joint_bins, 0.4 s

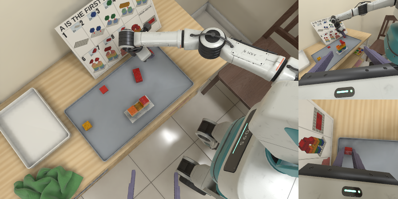R joints 78 6 -89 31 -111 98 140, 588 -234 29, -16 -36 -92, -91 41 0, 30. L joints -18 33 48 141 111 -90 145, 303 221 243, 41 -82 -41, -89 -46 2, 128. Torso joints 337. Camera 357 168 1029, 11 -20 -97, -86 -50 0

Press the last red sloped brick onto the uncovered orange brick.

137 144 128 174 129 140 129 0 128 128 128 128 128 128 128 255 128
